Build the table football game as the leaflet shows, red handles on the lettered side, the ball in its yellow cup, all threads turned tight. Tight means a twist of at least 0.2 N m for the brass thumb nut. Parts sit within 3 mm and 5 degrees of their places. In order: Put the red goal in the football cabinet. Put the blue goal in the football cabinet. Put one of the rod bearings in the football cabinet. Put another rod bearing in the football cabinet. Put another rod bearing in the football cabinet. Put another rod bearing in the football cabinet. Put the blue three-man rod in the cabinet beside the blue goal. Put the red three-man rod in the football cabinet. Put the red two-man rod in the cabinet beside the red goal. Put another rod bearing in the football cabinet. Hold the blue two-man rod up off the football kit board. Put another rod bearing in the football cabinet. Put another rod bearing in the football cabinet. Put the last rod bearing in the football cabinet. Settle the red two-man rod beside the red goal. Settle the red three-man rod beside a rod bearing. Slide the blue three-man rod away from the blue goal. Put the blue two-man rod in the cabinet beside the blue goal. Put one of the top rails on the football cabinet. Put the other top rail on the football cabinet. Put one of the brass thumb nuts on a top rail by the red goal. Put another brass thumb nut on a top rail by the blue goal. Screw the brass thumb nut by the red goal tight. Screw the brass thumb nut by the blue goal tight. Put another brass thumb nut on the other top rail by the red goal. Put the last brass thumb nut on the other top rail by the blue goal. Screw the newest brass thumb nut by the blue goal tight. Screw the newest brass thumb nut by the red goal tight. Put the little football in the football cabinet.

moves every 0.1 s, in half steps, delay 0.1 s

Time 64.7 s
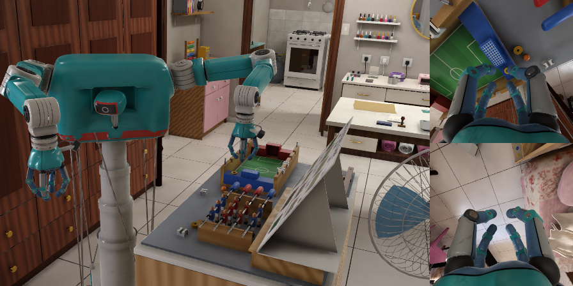C520 R398633504500600500509500400027t500480623i521500623m500520623r479500623e359577565 L525641603501600500482500402031t500522623i522500623m500478623r478500623e547571672

L402502463500486500500
L402504463500486500500
L406510465500490500500
L425528474498500501500
L450546483498510501500e481524452
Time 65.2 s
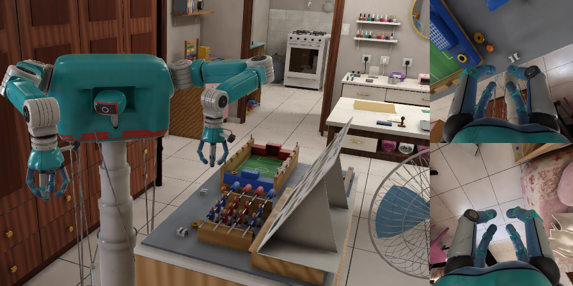C520 R398633504500600501509501400027t500480623i521500623m500520623r479500623e359577565 L499644593501600500493500400031t500522623i522500623m500478623r478500623e542574652

L475558494501518502500e489530468
L490562497500522500500e493532480
L498558501498520501500
L500546503498518501500
L501522502
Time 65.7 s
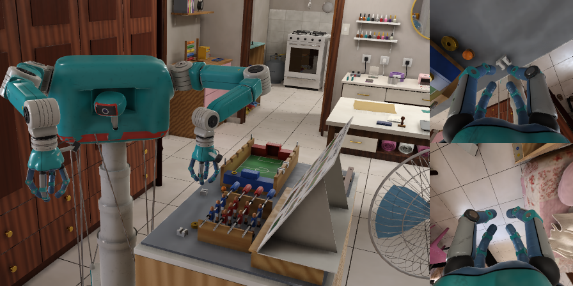C520 R398633504500600501509501400027t500480623i521500623m500520623r479500623e359578565 L494659591500600500477500403031t500522623i522500623m500478623r478500623e539582644

L500506503500504500500
L500498503
hold
L500498500
L501506492
L502516483500498500500
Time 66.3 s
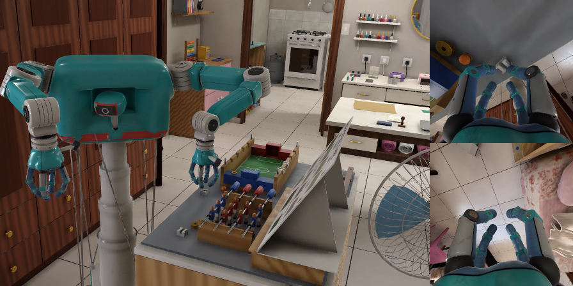C520 R398633504500600501509500400027t500480623i521500623m500520623r479500623e359578565 L494662592500600500473500404031t500522623i522500623m500478623r478500623e539584643

L502524486
L501524494
L500514500
L500502503499500498500
hold
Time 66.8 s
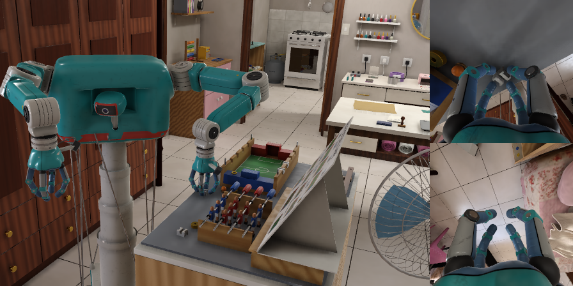C520 R398633504500600501509501400027t500480623i521500623m500520623r479500623e359578565 L495667589500600500474500403031t500522623i522500623m500478623r478500623e538588641

Lt500495500i496500500m500504500r504500500
L500496500i495500500m500505500
Lt500495500i495500500m500505500r505500500
Lt500495500i495500500m500505500r505500500
Lt500495500i495500500m500505500r505500500
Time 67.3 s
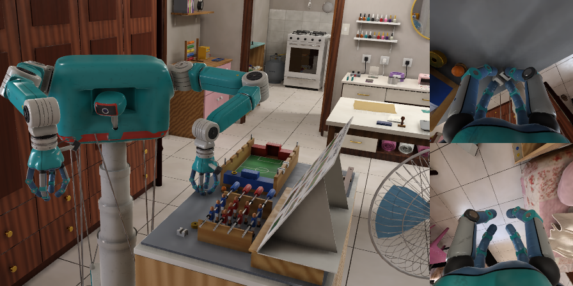C520 R398633504500600501509501400027t500480623i521500623m500520623r479500623e359578565 L495667589500600500474500403022t500517623i517500623m500482623r482500623e538588641

Lt500495500i495500500m500505500r505500500
Lt500498500i494500500m500501500r505500500
Lt500498499i498500499m500503499r501500499
Lt500495497i493500496m500508496r506500497
Lt500494497i492500495m500509496r507500496
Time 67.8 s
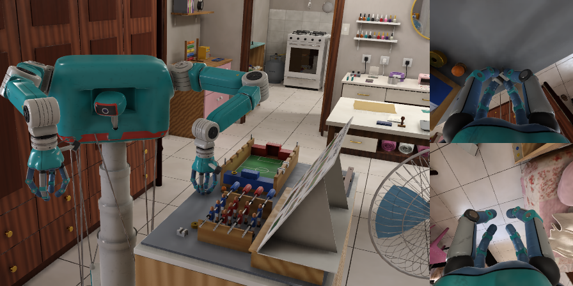C520 R398633504500600501509500400027t500480623i521500623m500520623r479500623e359578565 L495667589500600500474500403017t500514624i514500625m500484624r486500624e538588641

L500496503
L500478503i493500497
L498458501m500507497
L500446500
L500444503
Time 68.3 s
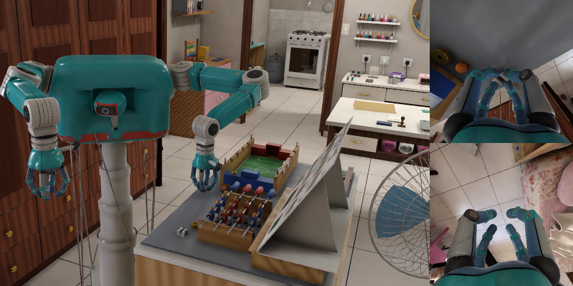C520 R398633504500600501509501400027t500480623i521500623m500520623r479500623e359578565 L495663589500600500474500403015t500514623i514500623m500486623r486500623e538585641

L500442503
L501442502
L504444505
L512446509501502502500
L533452520501504502500
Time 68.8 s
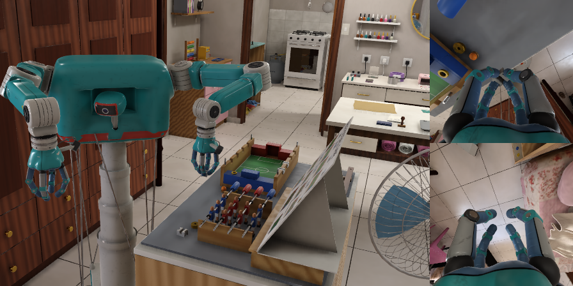C520 R398633504500600501509501400027t500480623i521500623m500520623r479500623e359578565 L495649589500600500474500403015t500514623i514500623m500486623r486500623e539578644

L554462535504508502500
L572476546504512502500
L587488555505514504500e525482584
L593494557504512505500
L595494556504512505500
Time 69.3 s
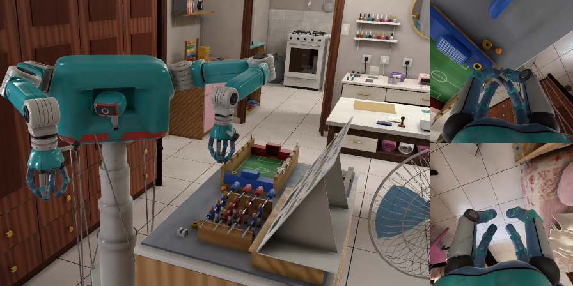C520 R398633504500600501509501400027t500480623i521500623m500520623r479500623e359578565 L511641598498600503466502406015t500514623i514500623m500486623r486500623e545573660

L593496557505514504500
L593496557505514504500
L593496557505514504500
L593496557504514505500
L593498557502514503500
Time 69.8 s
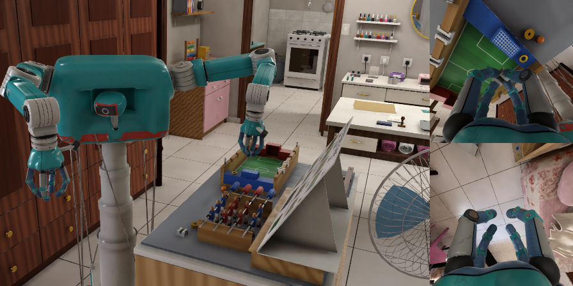C520 R398633504500600501509501400027t500480623i521500623m500520623r479500623e359578565 L539640615495600508453504412015t500514623i514500623m500486623r486500623e547571683

L593500557502514503500
L593500557505514504500
L593500557505514504500
L591500554504512505500
L582502549502508503500
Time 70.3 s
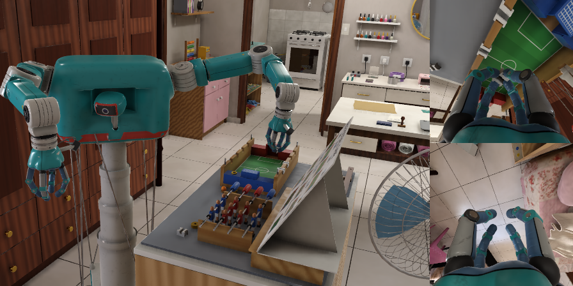C520 R398633504500600501509501400027t500480623i521500623m500520623r479500623e359578565 L562641628492599511444505418015t500514623i514500623m500486623r486500623e547570690

L558508537503494500500
L531514522505476496500
L513518510504468495500
L505516504504468495500
L501508502502480496500
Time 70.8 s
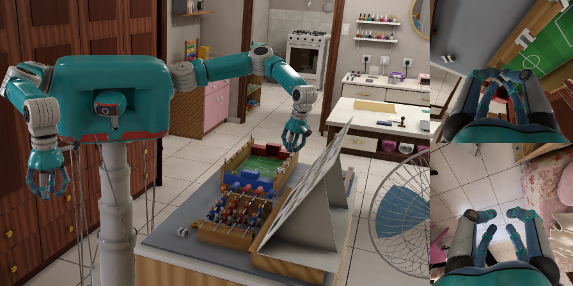C520 R398633504500600501509501400027t500480623i521500623m500520623r479500623e359578565 L576644636491599513456508411015t500514623i514500623m500486623r486500623e547572691

L498502501
hold
hold
L497506500
L498512497500498500500e501500492
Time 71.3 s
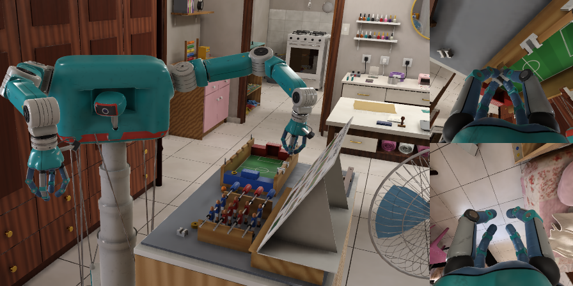C520 R398633504500600501509500400027t500480623i521500623m500520623r479500623e359578565 L576645636491599514461509408015t500514623i514500623m500486623r486500623e547572691

L498514497e500496490
L499510498e501500494
L496504501
L494500502499500498500
L494498502492500493500
